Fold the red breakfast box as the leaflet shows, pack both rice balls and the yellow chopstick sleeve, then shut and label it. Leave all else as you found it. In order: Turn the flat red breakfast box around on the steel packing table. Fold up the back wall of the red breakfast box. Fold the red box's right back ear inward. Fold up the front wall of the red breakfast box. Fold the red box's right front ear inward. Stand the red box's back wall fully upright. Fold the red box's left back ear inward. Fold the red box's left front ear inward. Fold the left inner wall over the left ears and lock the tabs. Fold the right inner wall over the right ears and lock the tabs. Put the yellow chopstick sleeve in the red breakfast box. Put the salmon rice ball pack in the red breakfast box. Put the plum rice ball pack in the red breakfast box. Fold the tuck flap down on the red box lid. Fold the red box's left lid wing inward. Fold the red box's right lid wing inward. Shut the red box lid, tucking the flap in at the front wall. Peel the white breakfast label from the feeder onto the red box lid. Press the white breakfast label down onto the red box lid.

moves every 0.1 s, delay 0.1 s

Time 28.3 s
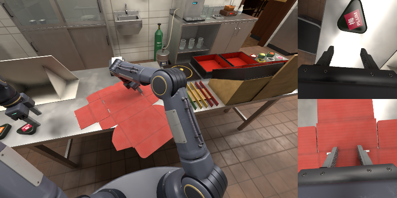C548 R484639392534589531567500426048e519564322 L372626328514599500448507585072e415549272

R463501487500474501500 L521490509499489482500
R463501486500474501500 L521489509499489482500
R461502485500473500500 L521489509499489482500
R460502485499475500500 L520489509499489482500
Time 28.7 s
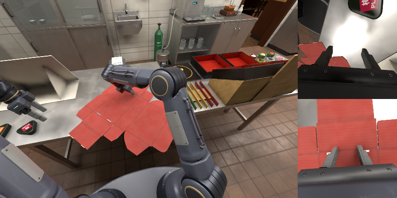C548 R469639387521589541589500455048e518562319 L380622332539592503439523576072e411553275

R459502483499475501500 L520490509498489482500
R460502482499475501500e496503501 L520491510498489481500
R462502481500474501500e498502501 L521491510497490481500
R464502480500474501500e499502501 L521491510496491481500
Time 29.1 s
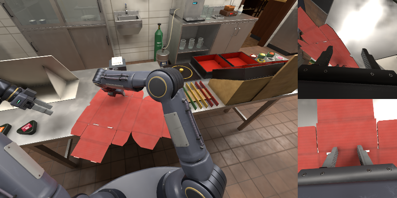C548 R453639380505589545599499489048e516563319 L388618336561579509436542565072e407556278

R469502480500474501500 L520492509496492481500
R474502480499473501500 L520493509495492481500
R480502480499474500500 L520494509495492481500
R483502479499474501500 L520495509494493481500
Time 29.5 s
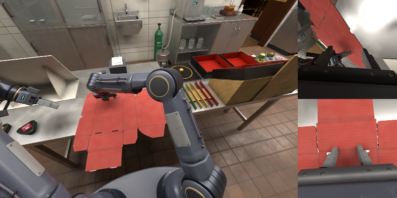C548 R441639373489589544597499526048e517562319 L396615340578561512443562554072e404560280

R487502479499474501500 L519495509494494481500
R491502478499474500500 L518496509493494481500
R494502476499474500500 L518496509493494480500e487512502
R497502475499474500500 L518497509493495480500e484513498
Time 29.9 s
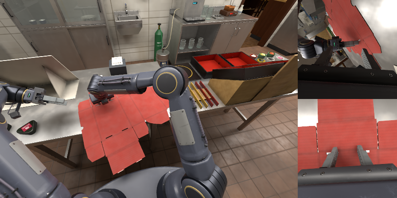C548 R436639364474589537581499559048e523560320 L403614344591539515458580543072e401565282

R499502475499474500500 L518497509494495481500e483514496
R502502474499474500500 L518498510493495481500e484515497
R504502474499474500500 L519499511493495481500e488514500
R506502473499474500500 L519502512494496483500
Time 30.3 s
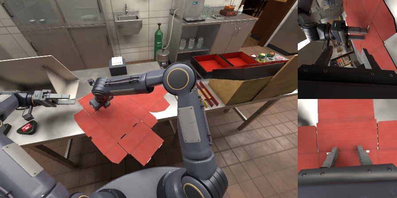C548 R435639354462589526555499583048e531561323 L410613348597514519480592533072e395570281

R508502474499474500500 L518507512495497488500
R511502474499474500500e523512515 L516510512497498493500
R515502475499474500500 L515512512499499497500
R519502477499474499500 L514514512
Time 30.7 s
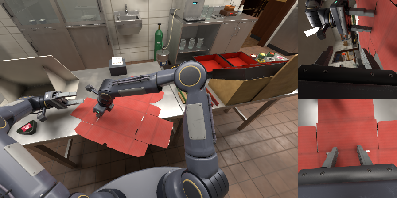C548 R438639344455589511522499598048e540564328 L417616354597500522494596527072e394574284

R521502480499475499500 L514515512
R521502485499478499500 L513514511
R521502490499481499500 L509509507
R518502494499484499500
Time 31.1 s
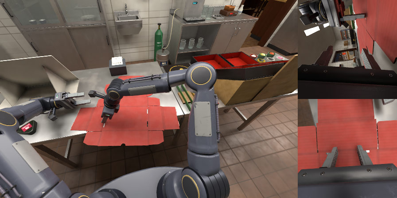C548 R445639337454589495488499599048e549568332 L422622359598500522494596527072e395578288

R512502497499491499500
hold
hold
R503502500500500498500
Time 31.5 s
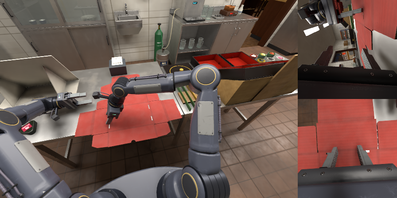C548 R449639336454588490477499597048e552570333 L422623359597500522494596527072e395578288

hold
hold
R501499499500500500500
hold
hold
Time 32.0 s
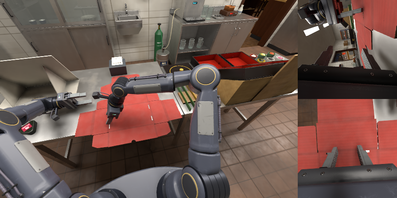C548 R449639335455589490477499597048e551570333 L422623359597500522494596527072e395578288

hold
R502501501500501500540 L501499499500501500500
R502501501500501499540 L500499500
R502501500500500499540 L500499500500501500500
R502501499499500499534
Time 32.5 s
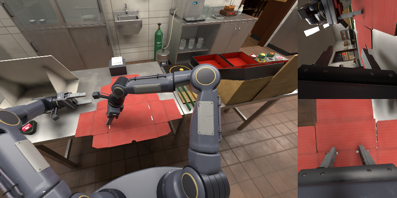C548 R449639336456589490477500597070e551570333 L422623359598500521494596527072e395578289

hold
R501498500
R501487499500502500500
R502476496500506499500
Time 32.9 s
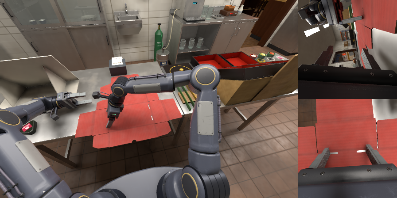C548 R449637336456589489478501598090e552569332 L422623359598500521494596527072e395578289

R511477489498516496500
R521487483495527493500
R527495479494533491500
R529499478493535490500
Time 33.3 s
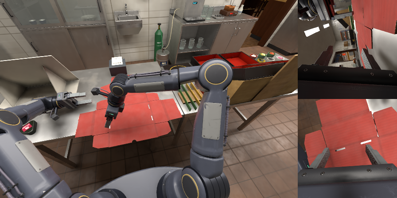C548 R456631330462592498511506599090e554557322 L422623359598500521494596527072e395578289

R529500478493535490500e502476472
R529500478493534490500
R529500478494534490500
R530500477494535490500
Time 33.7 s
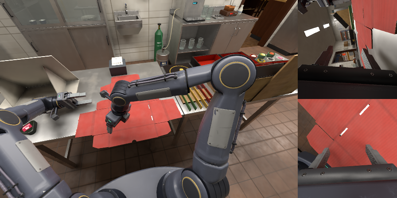C548 R467631321476597505557510582090e555548310 L422623359598500521494596527072e395579289

R530500476493535490500
R530501476493535490500
R529502476493535490500
R528504476494533490500
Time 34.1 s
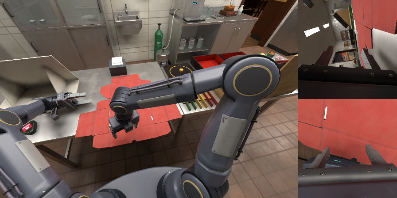C548 R479632312493600504590505544090e555543301 L422623359598500521494596527072e395579289

R521512483495524493500
R512521490497513496500
R505523496499505499500
R501520498
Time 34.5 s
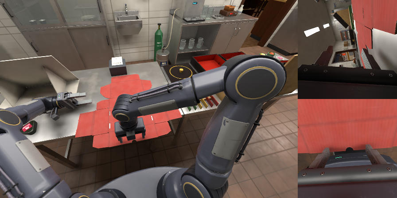C548 R485639307500600500598500521090e553542301 L422623359598500521494596527072e395579289

R500515501e494506511
R501514501
R501513502500500500500
R500512502
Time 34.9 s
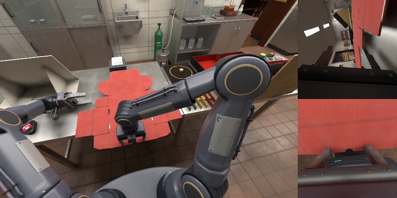C548 R485645308500600500598500521090e551544304 L422623359598500521494596527072e395579289

R500507501
hold
hold
R501500499500500500510 L519501502
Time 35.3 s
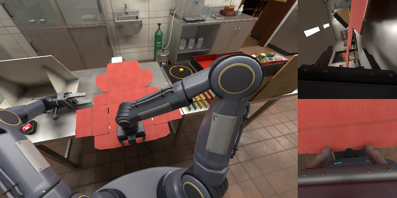C548 R485647308500600500598500521090e550544305 L422623359598500521494596527072e395579289

L537503504500499500500
L545503506
L540503506
L537501507
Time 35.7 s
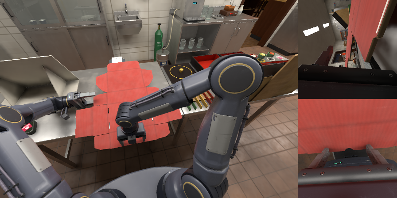C548 R485647308500600500598500521100e550545305 L437624362598500522494596527072e399575291

R501498500 L534500506
R503494499 L521499504
R504488499500499500500
R504481498 L501499499
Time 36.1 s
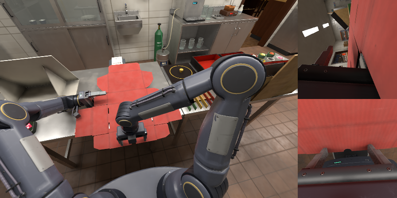C548 R485644308500600500598500522100e552544304 L446624364598500522494596527072e402574292

R502476501503499500500
R496472513515500503500
R489472528527500506500
R485476538535500508500
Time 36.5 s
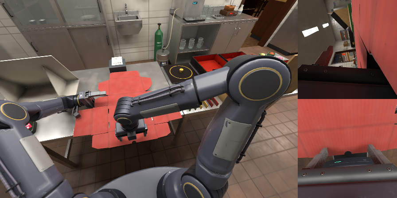C548 R484634314496598519597500522100e556540296 L446624364598500522494596527072e402574292

R483483543537500508500
R482489545537500508500
R483494544536500508500e471502507
R485502536532500507500
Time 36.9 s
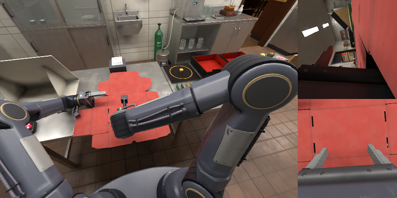C548 R477629332486575564598499522100e548539293 L446624364598500522494596527072e402574292

R489510526526499506500
R493516513517499504500
R498518504509499503500
R501517500
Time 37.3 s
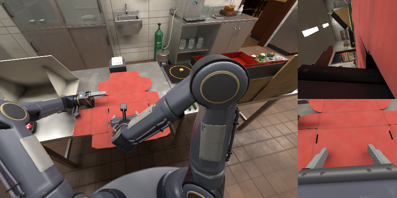C548 R473634339481555581597500523100e535542299 L446624364598500522494596527072e402574292

R502515499
R501514499
R502517499
R503517500
